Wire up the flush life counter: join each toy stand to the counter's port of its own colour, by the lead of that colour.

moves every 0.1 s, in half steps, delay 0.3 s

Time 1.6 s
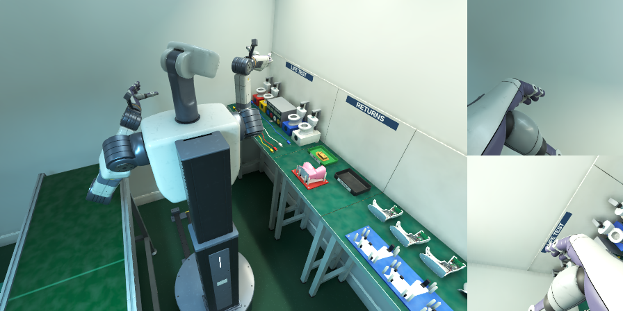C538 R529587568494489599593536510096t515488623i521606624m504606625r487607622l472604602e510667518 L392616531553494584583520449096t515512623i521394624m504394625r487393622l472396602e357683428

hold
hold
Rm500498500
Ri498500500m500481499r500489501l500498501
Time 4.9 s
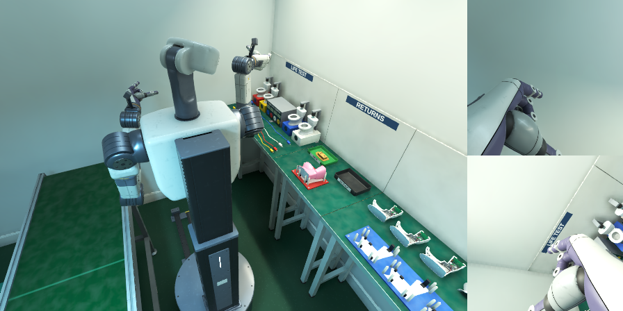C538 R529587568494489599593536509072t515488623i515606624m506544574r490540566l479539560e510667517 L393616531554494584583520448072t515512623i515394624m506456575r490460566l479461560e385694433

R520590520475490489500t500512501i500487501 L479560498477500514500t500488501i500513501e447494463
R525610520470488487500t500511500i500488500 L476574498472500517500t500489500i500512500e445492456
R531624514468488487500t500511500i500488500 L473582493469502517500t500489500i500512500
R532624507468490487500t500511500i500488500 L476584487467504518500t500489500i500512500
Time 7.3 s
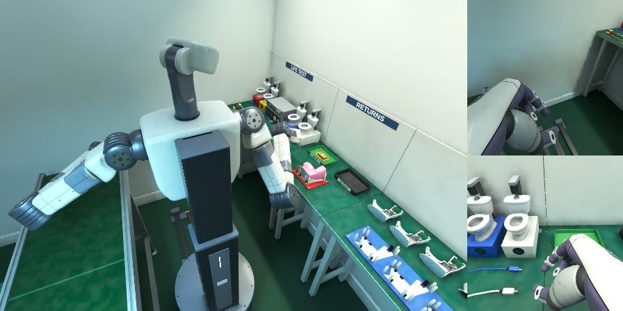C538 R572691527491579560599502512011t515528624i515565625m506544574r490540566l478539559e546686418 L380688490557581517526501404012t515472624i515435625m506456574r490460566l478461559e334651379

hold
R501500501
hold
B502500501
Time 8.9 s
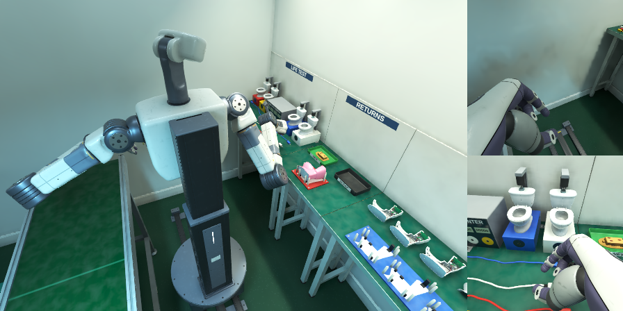C538 R556694558489582556598500518011t515528624i515565625m506544574r490540566l478539559e537682447 L364690509555582515526500404012t515472624i515435625m506456574r490460566l478461559e323647398

B573492521
B573491521
B571490520
B568489519
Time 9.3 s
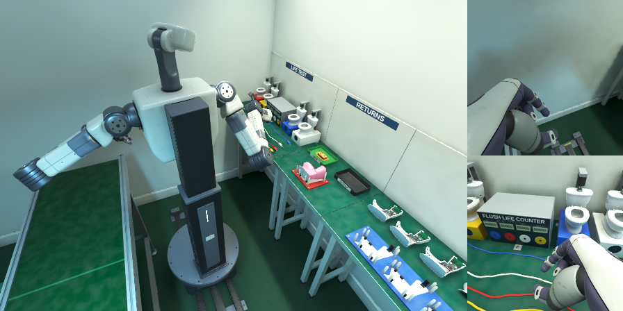C538 R538694591486582556597500524011t515528624i515565625m506544574r490540566l478539559e525682479 L350690532554582518532500405012t515472624i515435625m506456574r490460566l478461559e315647418

B564489518
B561489518
B556489517
B550490515
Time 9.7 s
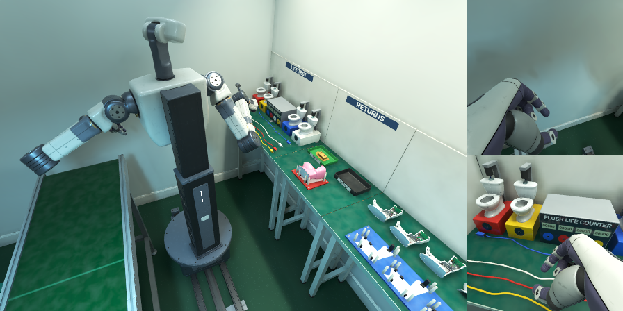C538 R519694625483582555596500529011t515528624i515565625m506544574r490540566l478539559e514682512 L335690555553582521538499407012t515472624i515435625m506456574r490460566l478461559e307647439

B543491512
B536492510
B527493508
B520495506
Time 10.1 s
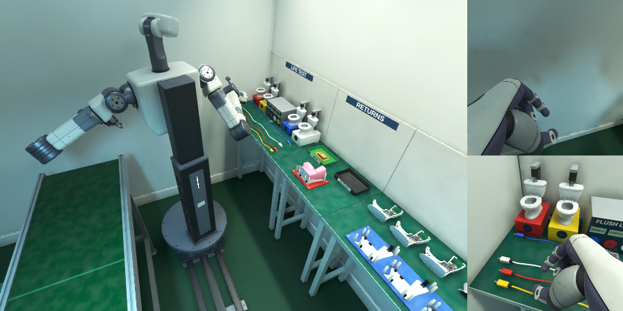C538 R504694652480582554594500534011t515528624i515565625m506544574r490540566l478539559e504682539 L323690572552582524542499409012t515472624i515435625m506456574r490460566l478461559e301647455

B512497503
hold
hold
hold
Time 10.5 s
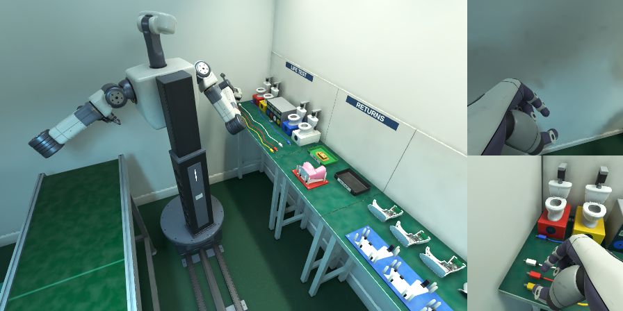C538 R496694665479582553593500536011t515528624i515565625m506544574r490540566l478539559e498682552 L317690582552582525544499410012t515472624i515435625m506456574r490460566l478461559e297647464

hold
hold
R513510510500504500500
R530520519500510500500
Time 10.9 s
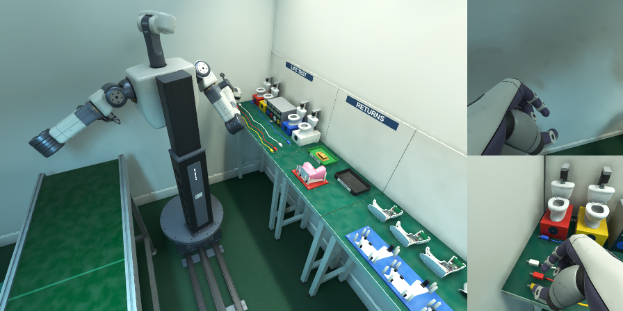C538 R496694666479582553593500536011t515528624i515565625m506544574r490540566l478539559e498682553 L317690582552582525544500410012t515472624i515435625m506456574r490460566l478461559e297647465

R551536531500516500500
R561550539500520500500e491516534
R555554539500518500500e493514532
R544548530500514497500
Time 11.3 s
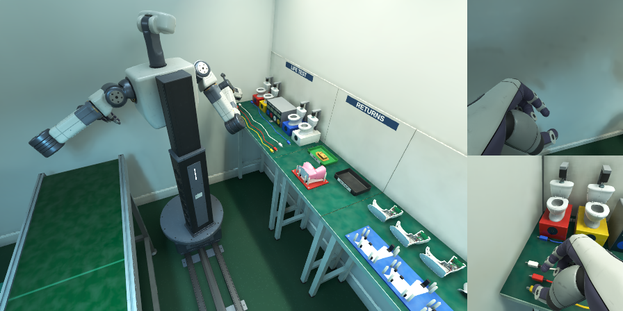C538 R498696668480582554594500534011t515528624i515565625m506544574r490540566l478539559e498683555 L317690582552582525544500410012t515472624i515435625m506456574r490460566l478461559e297647465

R528532517501508499500
R518520510500504500500
R510510504500502500500
hold
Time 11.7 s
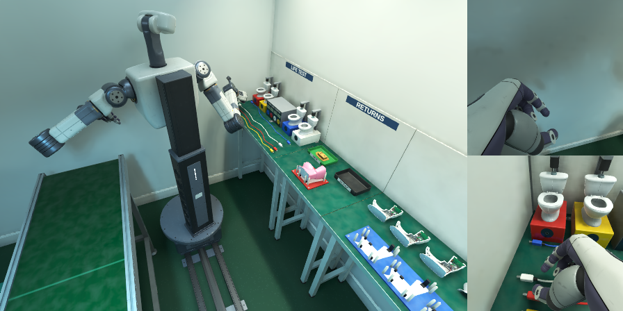C538 R508705675487582556597500523011t515528624i515565625m506544574r490540566l478539559e496685561 L317690582552582525544500410012t515472624i515435625m506456574r490460566l478461559e297647465

hold
hold
hold
R499502504
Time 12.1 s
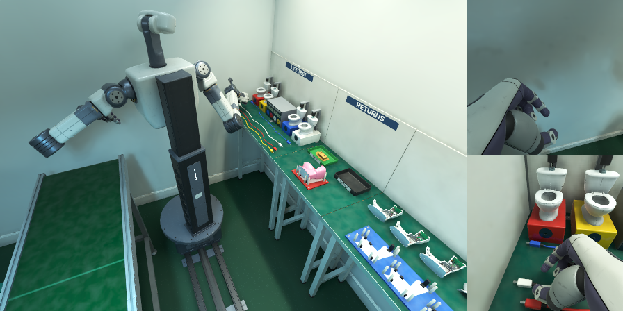C538 R511708676488582556598500521011t515528624i515565625m506544574r490540566l478539559e495686562 L317690582552582525544500410012t515472624i515435625m506456574r490460566l478461559e297647465

R497504508
R496504513500498500500
R496504513
R497504511500498500500
R499506510500498500500
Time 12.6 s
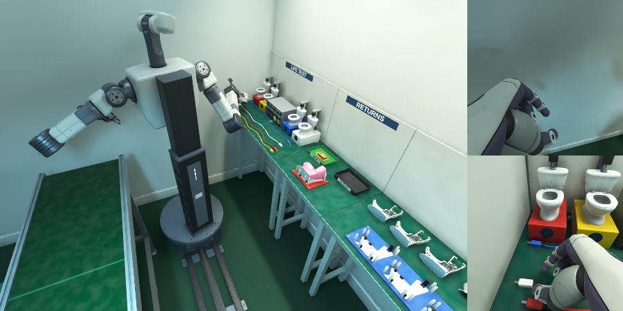C538 R511708677488582556598500521011t515528624i515565625m506544574r490540566l478539559e495686563 L317690582552582525544500410012t515472624i515435625m506456574r490460566l478461559e297647465

R499506510500496500500
R497508511
R499508510500496500500
R499508510
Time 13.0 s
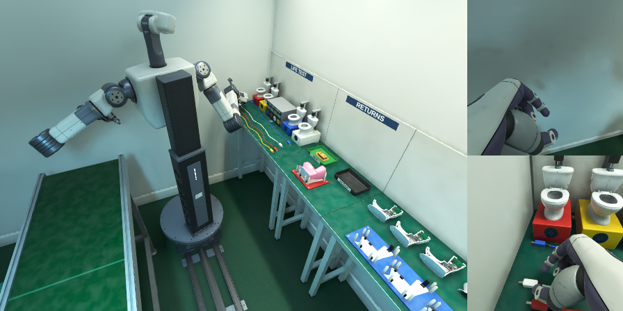C538 R510709679487582556597500523011t515528624i515565625m506544574r490540566l478539559e495687564 L317690582552582525544500410012t515472624i515435625m506456574r490460566l478461559e297647465

R500508508500498500500
R499510507500498500500
R499512504
R500512503500498500500
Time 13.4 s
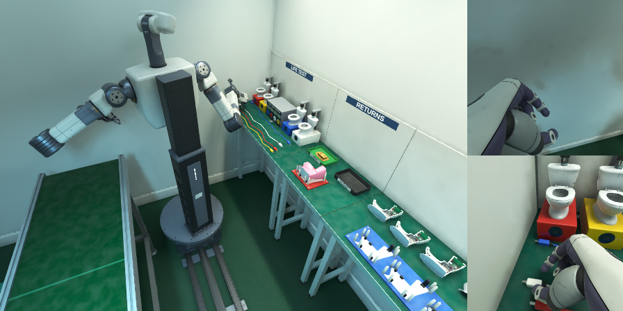C538 R510711681486582555597500525011t515528624i515565625m506544574r490540566l478539559e495687566 L317690582552582525544500410012t515472624i515435625m506456574r490460566l478461559e297647465

R500512503
R499514501e504498499
R499514501e503498497
R500514500e500500497
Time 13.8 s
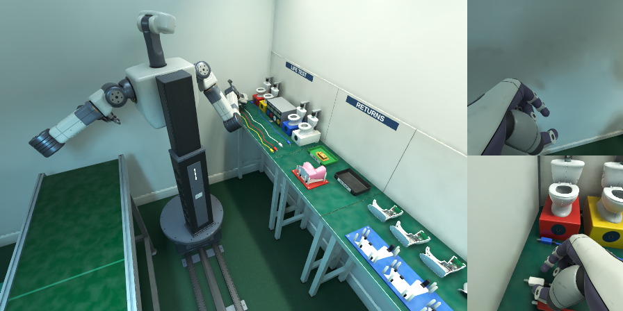C538 R510713682485582555597500526011t515528624i515565625m506544574r490540566l478539559e495687566 L317690582552582525544500410012t515472624i515435625m506456574r490460566l478461559e297647465

R500512500
R500512500
R500512500
R500514500
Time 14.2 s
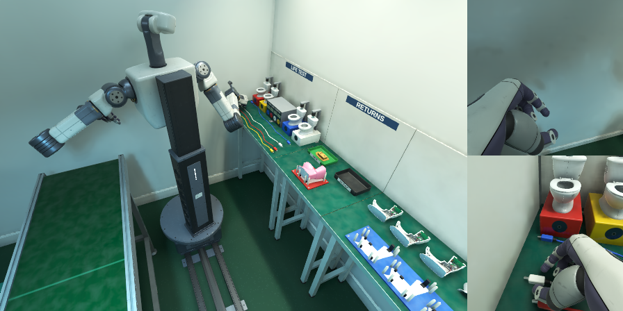C538 R509716682485582555596500526011t515528624i515565625m506544574r490540566l478539559e495687566 L317690582552582525544500410012t515472624i515435625m506456574r490460566l478461559e297647465

R500514500t499498500
R500500500
Ri500501500
Rt499498500
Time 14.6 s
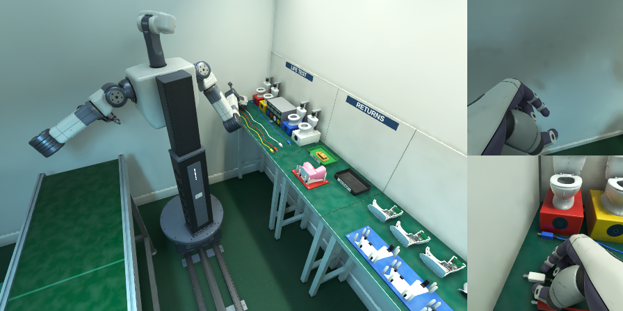C538 R509717682485582555596500526010t516529624i515565625m506544574r490540566l478539559e494688566 L317690582552582525544500410012t515472624i515435625m506456574r490460566l478461559e297647465

hold
hold
Rt499499501
Rt499501501i500498500
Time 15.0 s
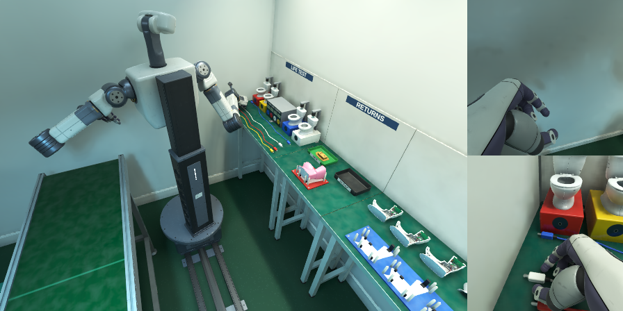C538 R509717682485582555596500526012t515528624i515566625m506544574r490540566l478539559e494688566 L317690582552582525544500410012t515472624i515435625m506456574r490460566l478461559e297647465

Rt500504500i500496500
R500502500t500506500i500496500
Rt500506500i500495500
Rt500505500i501495500
R501502499t499506499i500495500
Rt499503499i500497500
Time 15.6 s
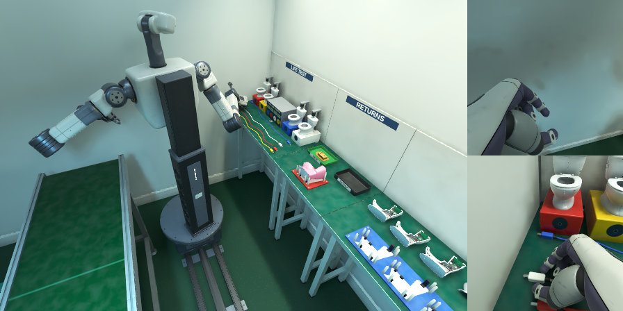C538 R509717682485582555596500526007t515530625i515562625m506544574r490540566l478539559e494688566 L317690582552582525544500410012t515472624i515435625m506456574r490460566l478461559e297647465

Rt500512496i502489496m500500498r500500499l501500499
Rt501522492i504480491m500500497r500500497l501500497
Rt502523491i504479490m500500497
Rt500514495i501488495m500500497r500500497l501500497
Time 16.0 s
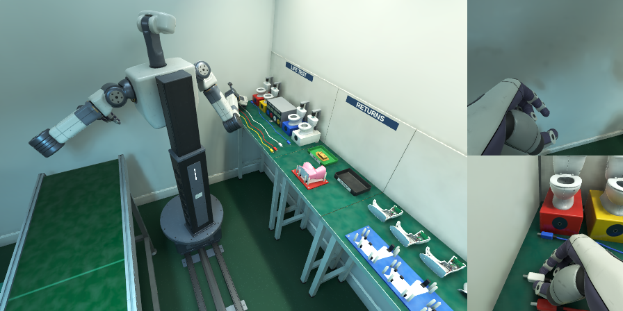C538 R509717682485582555596500526002t516534625i516559626m506544574r490540566l478539559e494688566 L317690582552582525544500410012t515472624i515435625m506456574r490460566l478461559e297647465

Rt500512496i500490496m500500497r500500497
Rm500500497l500500498
R501490499m500500497r500500497l500500498
R503476494m500500497l500500498
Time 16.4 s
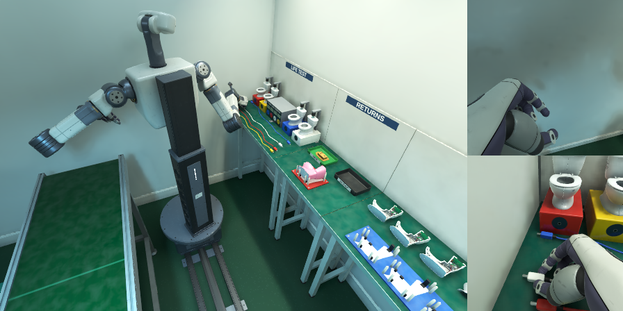C538 R509717682485582555596500526001t516535624i517558625m506544571r490540563l479539556e494688566 L317690582552582525544500410012t515472624i515435625m506456574r490460566l478461559e297647465

R506464486501508501500m500500497r500501497l500501498
R509464477501520504500
R516466462504536507500m500500497l500501499e468516493
R522468448504548507500m500501498r499501499l500501499e468514490
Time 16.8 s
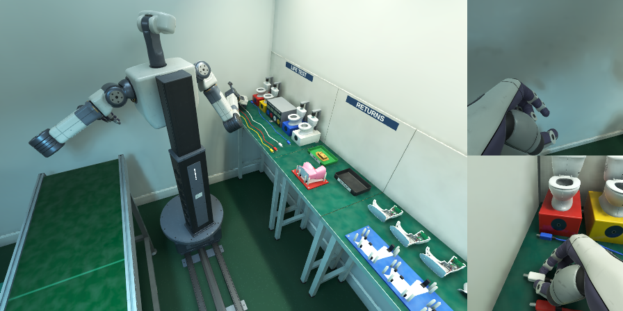C538 R510716682485582555597500526001t516535624i516558625m506544567r491540559l479539554e495687565 L317690582552582525544500410012t515472624i515435625m506456574r490460566l478461559e297647465

R527472431504554510500t501512496i502488496m500501498r499501499e493500479
R535476421504556510500t501515495i502485495l500501499e514486472
R543480410504556510500t502518494i503483493r500501499e527476462
R546482401504556510500t502520492i503480491e534466455
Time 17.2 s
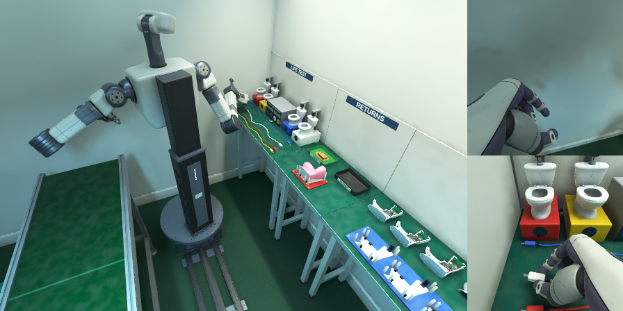C538 R513709675494580559600503506001t516535624i516558625m506544564r490541557l479540552e490689564 L317690582552582525544500410012t515472624i515435625m506456574r490460566l478461559e297647465

R549486396504556510500t503523491i504478490r500501499e519472451
R553488391504556510500t503525489i505476489e492486452
R557492387504558510500t503526489e469500455
R559496389504558510500e464504460
